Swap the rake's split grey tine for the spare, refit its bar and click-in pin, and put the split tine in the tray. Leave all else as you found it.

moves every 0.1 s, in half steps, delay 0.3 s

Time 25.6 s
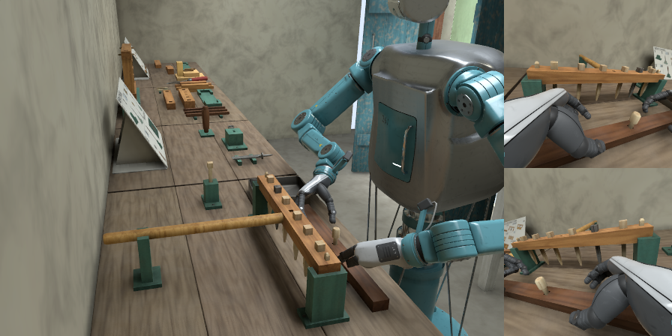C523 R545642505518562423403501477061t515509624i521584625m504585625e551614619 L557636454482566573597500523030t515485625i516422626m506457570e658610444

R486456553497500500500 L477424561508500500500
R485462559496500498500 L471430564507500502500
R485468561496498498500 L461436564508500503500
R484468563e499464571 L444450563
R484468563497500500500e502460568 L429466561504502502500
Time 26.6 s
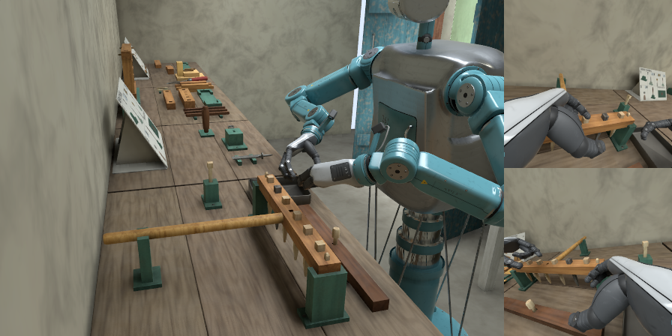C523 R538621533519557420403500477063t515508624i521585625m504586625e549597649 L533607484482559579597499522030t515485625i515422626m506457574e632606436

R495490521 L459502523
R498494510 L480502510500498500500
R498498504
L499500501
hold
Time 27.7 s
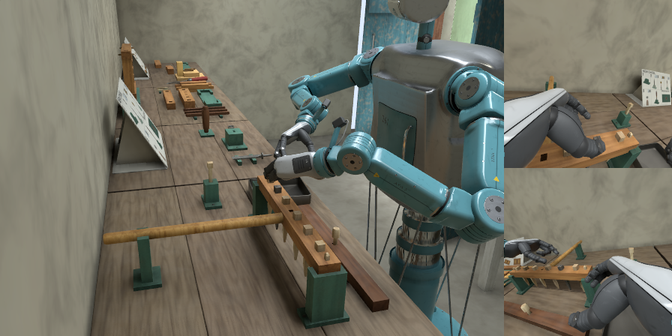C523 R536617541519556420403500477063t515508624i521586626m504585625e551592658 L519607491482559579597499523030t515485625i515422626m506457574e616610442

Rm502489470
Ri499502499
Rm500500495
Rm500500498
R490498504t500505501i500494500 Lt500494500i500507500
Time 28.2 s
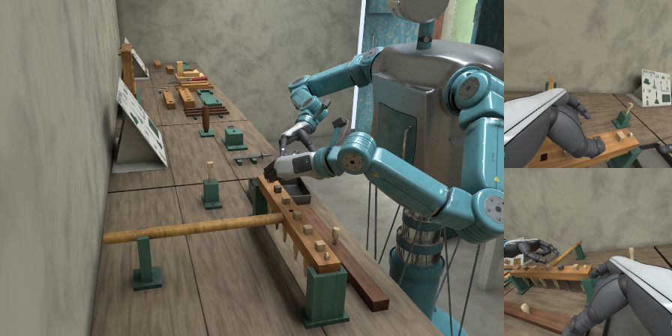C523 R536617541519556420403500477070t515489623i515603625m506544577e551592658 L519607491482559579597499523030t515485625i515422626m506457574e616610442

R473494508t500511501i500489500 L500502503
R447490515t500512501i500488500 L500506503i500508499
R424486523t500513500i500489500 L500508506t500495499
R408482529t500512500i500487500e488446513 L498508507t500498499i501505499
R401482530499500499500t500513500i500487500 L498510507t500492498i501509498m500500499
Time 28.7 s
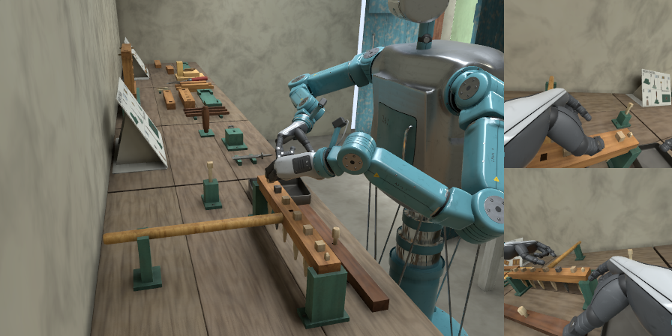C523 R530616542519556420403500477055t515497624i515592625m506544574e551589659 L519608492482559579597500523022t516480625i515428626m506457574e616610442

R396480531t500513500i500488500 L498512507t500501500i500499500m500500501
R396480531t500511500i500489500 L498514510t500494499i500505499m500500499
R411482526t500510500i500495500 L498512510t499502501i499496501m500499501
R437486519500500500500t500504500e482444486 L498510507t500498500i500502500m500499500
R455490513t500502499i500495499m500500499 L500508506t500502501i500496501
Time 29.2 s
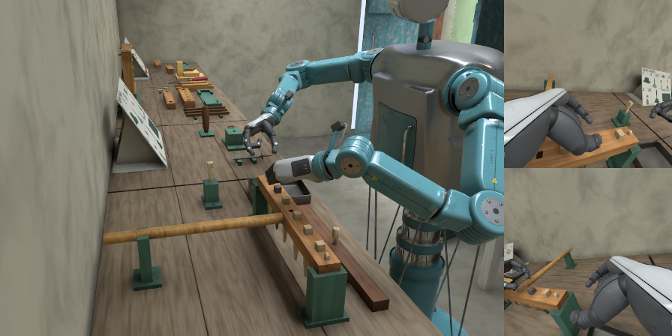C523 R504611550520556419403500477028t515516624i515574625m506544574e547575660 L518611494482559579597500523015t516475624i516434625m506457574e616612443

R462492512t501500500i500498500m499500500 L501506504
R461494513i500499500m499500500e487464482 L500506503
R451492514t501508499i501494499m500500499e490494485 L498506504
R432492517t500503500i499500500m501500500e492538488 L498510504
R422500518t500505499i500496499 L498514507
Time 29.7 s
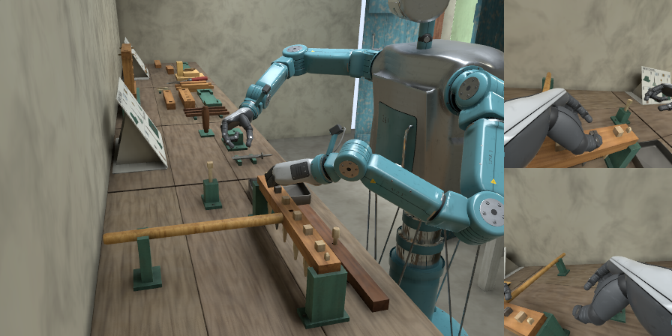C523 R489608554519556419403500477021t515520624i515570625m506543574e543562656 L518613495482559579597500523017t515475624i516431625m506456574e616613444

R423512513t499499501i499504501m500500501 L497514505
R438522502i500502501 L500512503
R461536492 L501510501
R480544486 L500510503
R492544483 L498510504
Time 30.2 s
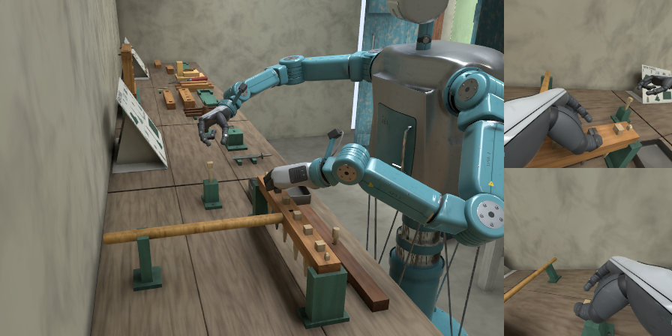C523 R472609557520556419403501476017t515524624i515569625m506543574e540574650 L518616496482559579597500523017t515475624i516431625m506456574e616614445

R498540483 L500508503
R504538483 L500506500
R504530486 L500504500499500501500
R502516493
hold
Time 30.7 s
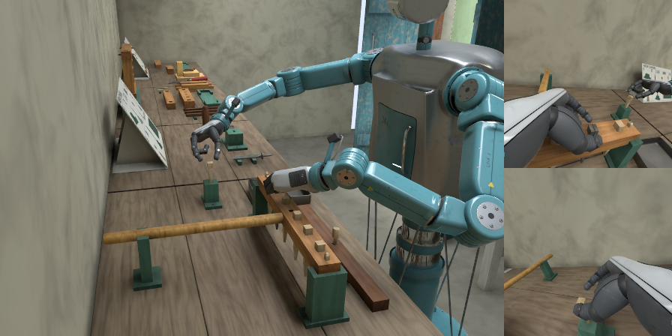C523 R470621552520556419403500476018t515524625i515570626m506543574e539582643 L518618497482559579597500523017t515475624i516431625m506456574e617615446

R500500500
hold
hold
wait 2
R503500500
R504498502
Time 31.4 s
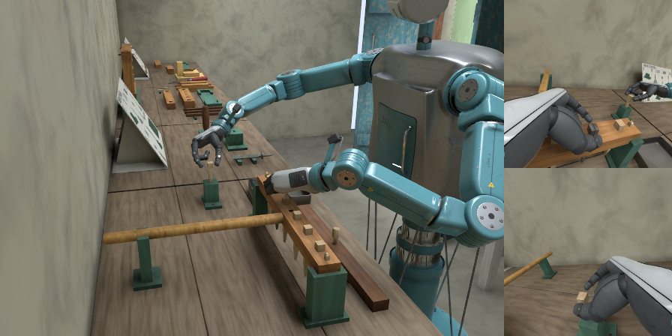C523 R470622552520556419403500477018t515524625i515570626m506543574e539583642 L518618497481559578597500523017t515475624i516431625m506456574e617615446

R504498502
R503500500499500501500
hold
R500502500500500500500
hold
Rt500506500i500494500 Lt500494500i500505500
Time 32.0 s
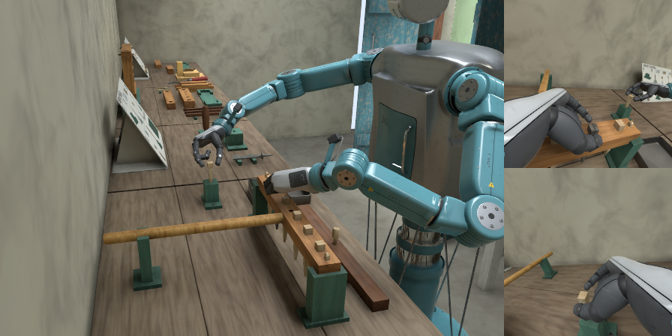C523 R471622552519555419403500477018t515524625i515570626m506543574e539583643 L518618497481559578597500523017t515475624i516431625m506456574e617615446

hold
Rt500506500i500493500 Li500505500
Rt500505500i500493500 Lt500496500i500505500
Rt500505500i500493500 Lt500496500i500505500
Rt500505500i501493500 Lt500496500i500505500
Rt500502499i501497499 Lt499496500i500506500
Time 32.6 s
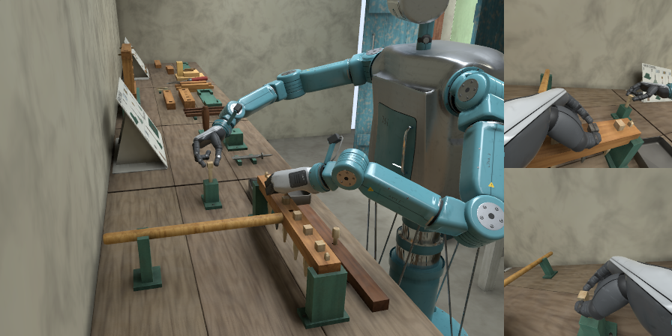C523 R471622552519556419403500477009t515530625i515563626m506543574e539583643 L518618497481559578597500523009t515470624i516436626m506456574e617615446

Rt500506498i501493497m500500499 Lt500497499i501504499
Rt501510497i502490496m500500497 L500502500t500493498i501508497m500500498
Rt501512496i501489496 Lt501489496i502510495m500500497
R500492500m500500497 L500494500i501510496m500500497
R500482500m500500497 L500482500t501488497i502511497m500500497
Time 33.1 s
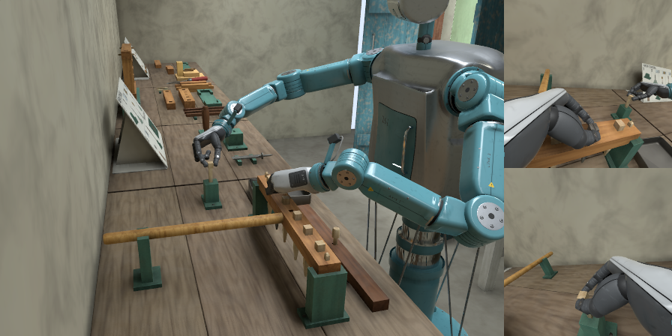C523 R471622552519556419403500477004t515532625i516559626m506543574e539583643 L518618497481559578597500523005t515468625i516440626m506456574e617615446

R501468501499500501500m500500497 L500464500t501489497m500500497
R501454501e495464510 L500448500m500500497
R500440500m500500497 L500436500
R499434501 L499432499m500500497
R501430499 L500430500
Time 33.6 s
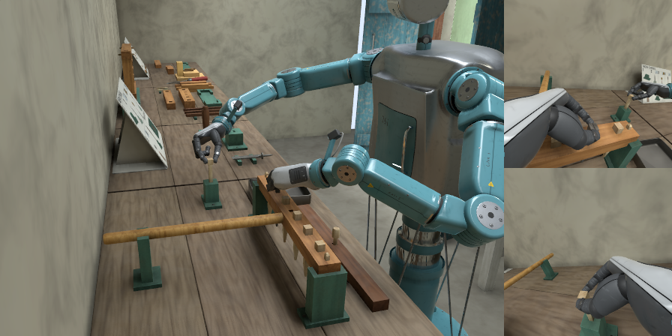C523 R471618552519555419403499477003t515533624i516558625m506544569e538579645 L518613497481559578597500523003t515467624i516441626m506456569e615613445

R504418496m500500497 L500426500
R514410485 L503418495m500500497
R527410470e497430500 L509408486501498501500
R541424453m500501498e498424491 L523416466
R555444438e497420479 L543442437500494500500
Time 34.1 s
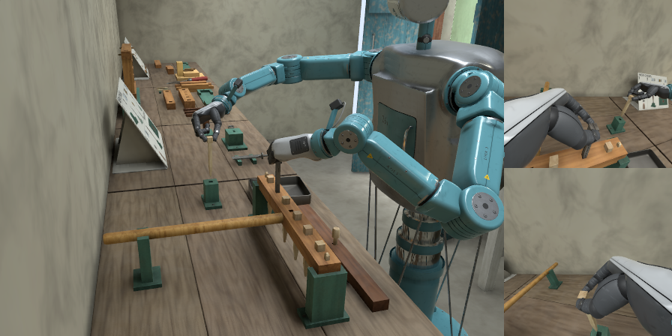C523 R472598551519555419403499477003t515533624i516558625m506544566e538565647 L518595497481559578597500523003t515467624i516441626m507456566e607606442

R561466430 L554470420501492499500
R565484429 L557490417501492499500
R563498430500498497500e493472466 L556502418500494500500e549492483
R565500426 L559504416500492500500e586494479
R565502423 L560506411500492500500e593490484
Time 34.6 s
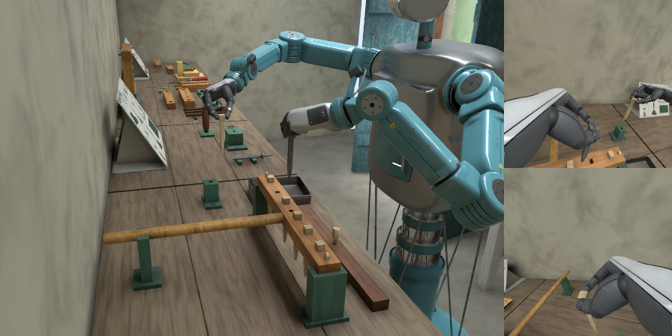C523 R484583537519555419403499477004t515533624i516558625m507545563e537545641 L527579483477558578596500528003t515467624i516441626m507456564e618598433

R570494422499502501500 L563502409500492500500e582496496
R570498422 L563506409500492500500e562516509
R564500421 L560508409500492500500
R564504424 L560512409500492497500
R559514434 L560520409500492497500
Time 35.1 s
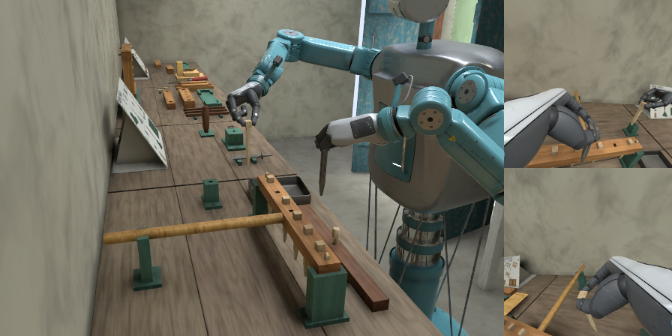C523 R503583517519555419403499476004t515533624i516558625m507545563e533551631 L543580460471558576594500535003t515467624i516441626m507456564e638599431

R545526449e493524450 L560530411500494500500
R524534473 L556546415500496500500
R508534491 L553560421500496497500
R501520499 L548572428
L543578434
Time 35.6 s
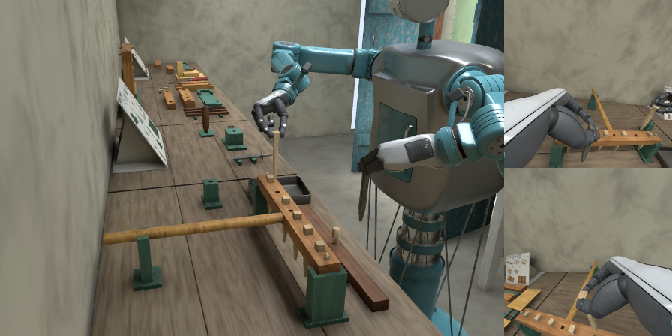C523 R517586500519555419403499476004t515533624i516558625m507545563e530558617 L559584436466558574591501542003t515467624i516441626m507456564e647605436

L540580440500500500500
L536574447
L526556460
L517536474
L509518489
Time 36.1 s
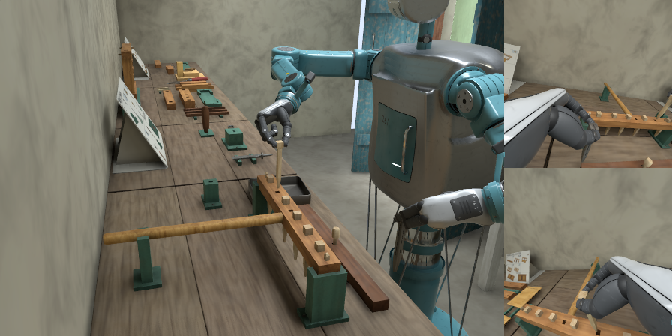C523 R517590500519555419403499476004t515533624i516558625m507545563e530560617 L572605417465558574590500543003t515467624i516441626m507456564e651610441

hold
hold
Rt502510498i502489497
hold
Rt502510497
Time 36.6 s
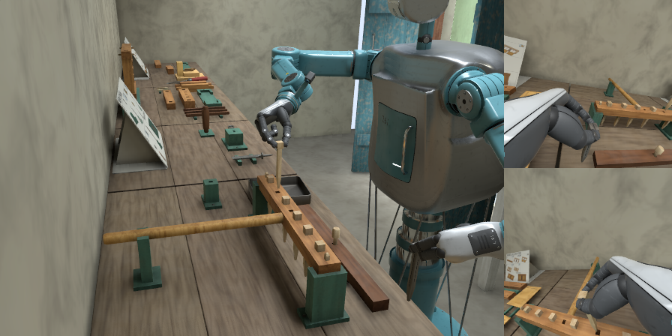C523 R517590500519555419403499476004t515533624i516558625m507545563e530560617 L574610414465558573590500543003t515467624i516441626m507456564e651611442

Lt502489497m500499499
Rt501511497
hold
hold
hold
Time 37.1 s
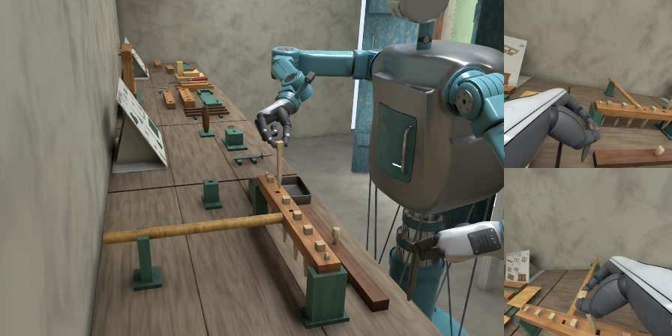C523 R517590500519555419403499476004t516532624i516558626m507545563e530560617 L574610414465558573590500543004t516467624i516441626m507455563e651610442

hold
R499510499501504501500
R499522499503508503500
R500528500503506503500
R500530500
R500532500
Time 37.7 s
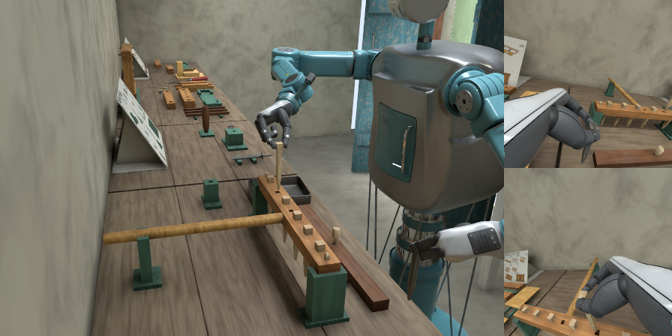C523 R517592500517556419402499479004t516533624i516558626m507545563e530562616 L574610414465558573590500543004t516467624i516441626m507455563e651610442

R500532500e501518499
R500534500
R500534500
R500542500
R500546500
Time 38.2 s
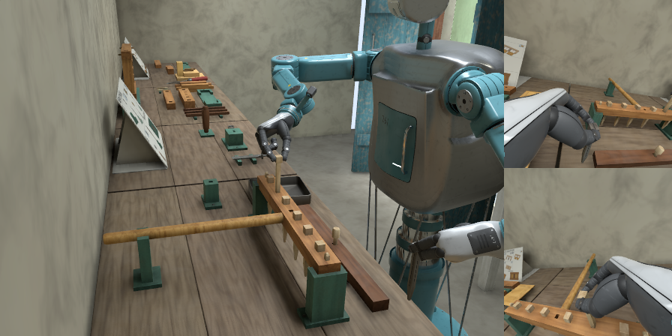C523 R517600500515557419402498480004t516533624i516558626m507545563e530567616 L574610414465558573590500543004t516467624i516441626m507455563e651610442

R500548500e504534496
R500546500e504530496
R500542500e506528497
R500536500e506526497
R500528500e504520499
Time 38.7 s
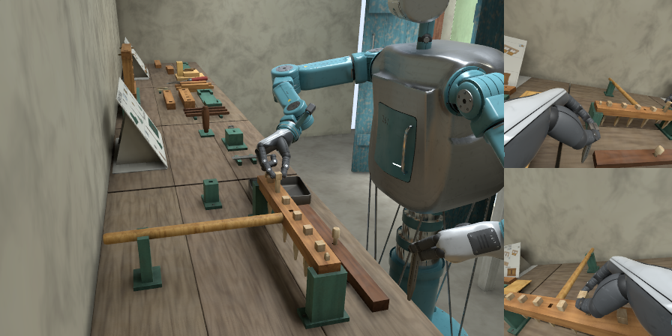C523 R517612500515557419402498480004t516533624i516558626m507545563e531576615 L574610414465558573590500543004t516467624i516441626m507455563e651610442

R500520500
R500510500
hold
hold
R500500500t501505499i501494499
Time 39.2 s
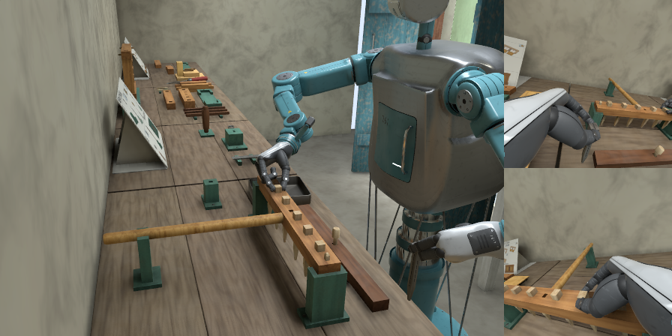C523 R517619500515557419402498480004t516533624i516559626m507545563e533581615 L574610414465558573590500543004t516467624i516441626m507455563e651610442

R500498500t500499500i500499500
Ri500501500
Rt500498500i500502500
Rt500498500
R500496500t500498500i499503500
R500480500t500493500i499509499m500498503
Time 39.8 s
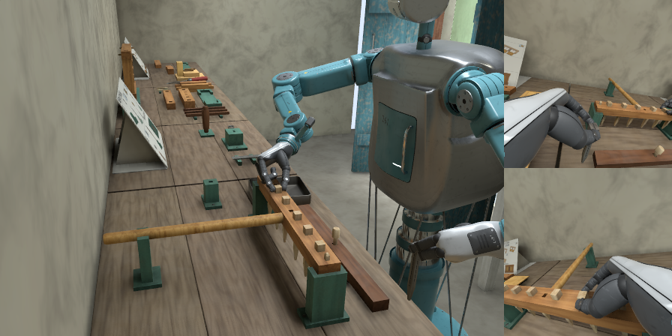C523 R517619500515557419402498480007t516531625i516560626m507545563e533581615 L574610414465558573590500543004t516467624i516441626m507455563e651610442

R504460499t500488500i499514499m500497505
R523446493t500484500i500517499m500499507e492460494
R548444484503498500500t500483500i500516500m500500506
R577464475506498500500t500490500m500501506
R594490467507498499500e501496451
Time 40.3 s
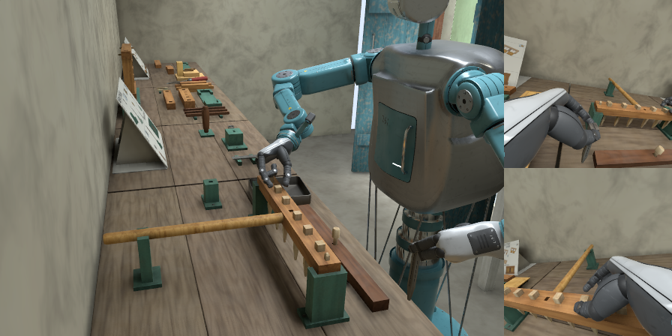C523 R518613500515556419402498480020t515522625i515571626m507542567e531576615 L574610414465558573590500543004t516467624i516441626m507455563e651610442

R603508465506496497500e506506438
R597518467507496499500e511514437
R575550476
R548580484e524580476
R520596493e527588494
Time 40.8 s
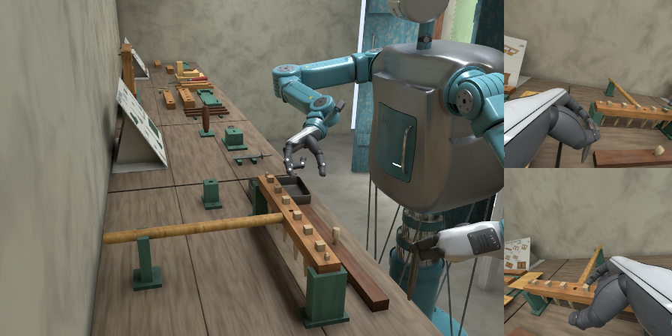C523 R540608492518560422403500478039t515509625i515584626m507543574e532575602 L574610414465558573590500543004t516467624i516441626m507455563e651610442

R506594497
R501576501e524560508
R501552501e521552511
R499526501e515532508
R499510501e505512503
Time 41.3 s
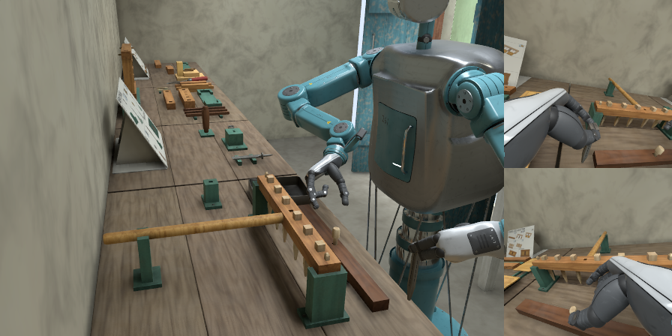C523 R549631489518561423403500477039t515509625i515584626m507543574e539594599 L574610414465558573590500543004t516467624i516441626m507455563e651610442

R500500500e501500501
hold
hold
hold
hold
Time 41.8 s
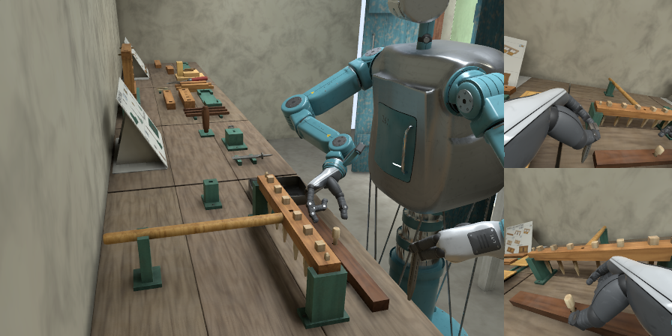C523 R548634490518561423403500477039t515509625i515584626m507543574e541598600 L574610414465558573590500543004t516467624i516441626m507455563e651610442

Rt500498500i500504500m499500505
Rt500491500i502511500m499503520
Rt500484500i504516500m498523542
Rt500482498i505515499m498555545
Rt500487498i504509499m499553530
Ri502506498m500537509
Rm500519500
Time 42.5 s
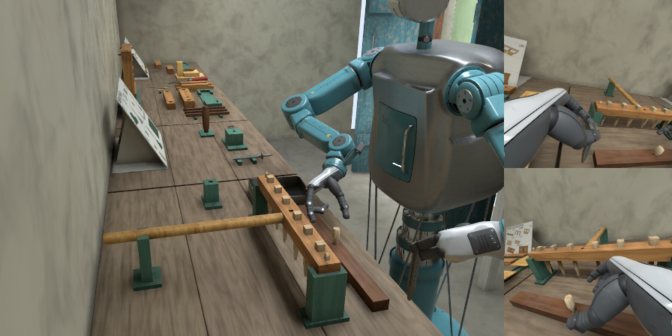C523 R549634490518561423403500477063t515497625i518598626m505553606e541598600 L574610414465558573590500543004t516467624i516441626m507455563e651610442

hold
R500502500t500502501i500498501m500496500
R502508493t500508501i501493500m500488500
R504516486501498499500t500511501i501490500m500488500
R505526479t500513501i500490499m500488500
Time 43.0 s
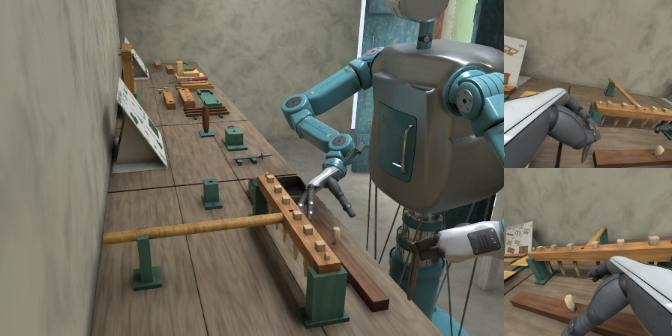C523 R549634490518561423403500477096t515488623i521602625m504604625e541598600 L574610414465558573590500543004t516467624i516441626m507455563e651610442

R506532476500498500500i500490499m500488500
R506534476t500505499i500488500m500488500
R505532479t500503498i500494500m500495500
R505530485t500507499i500494500m500495500
R502524487t500511500i500496500e509508486
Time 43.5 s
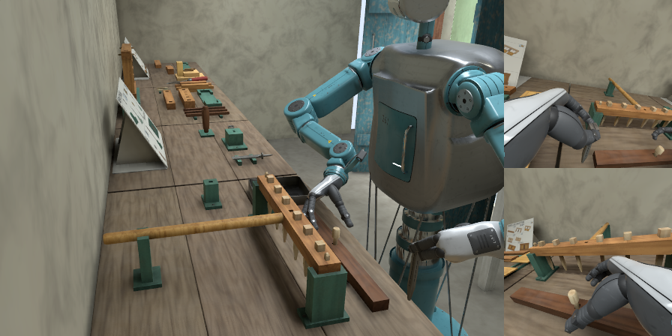C523 R550641484519562424403500476066t515503625i521586625m504583625e544602596 L574610414465558573590500543004t516467624i516441626m507455563e651610442

R502522490t500502500
R500520492t500505500i500494500m500497500
R502518493i500499500m500500499
R503514495i500499500m500499500
Rt500502500i500502500m500501500
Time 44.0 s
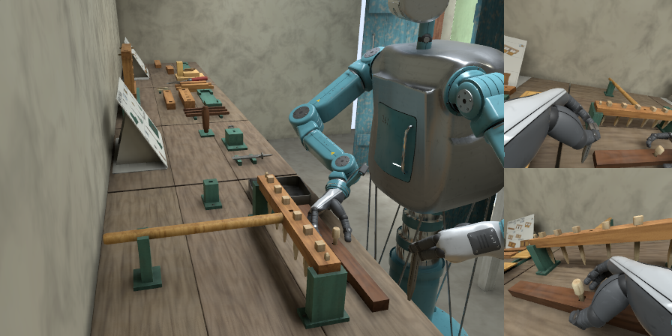C523 R551647481519562424403500476053t515511625i521579625m504579625e547605592 L574610414465558573590500543004t516467624i516441626m507455563e651610442

R500504500
hold
Rm500501500
hold
Lt503490497
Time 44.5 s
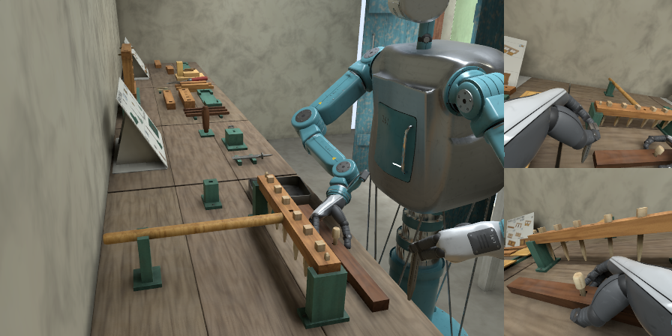C523 R551649480519561424403500476049t515514624i521578625m504578625e549606592 L574610414465558573590500543004t516467624i516441626m507455563e651610442

Rm499502501
hold
hold
Rt500505500i500495500m500495500
hold
Rt500505500i500495500m500495500 Lt500489497i501511496
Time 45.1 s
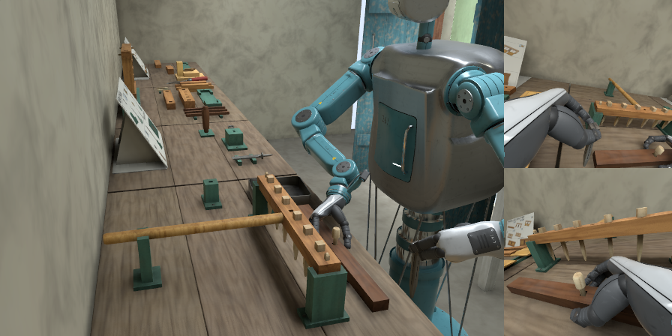C523 R551649480519561423403500476049t515514624i521578625m504578625e549606592 L574610414465558573590500543004t518467624i516441626m507455563e651610442

Rt500504500i500495500m500495500
R501500499t500504500i500495500m500495500
Rt500504500i500495500m500495500
Rt500505500i500495500m499495500
Rt500499500i500501500m499495500
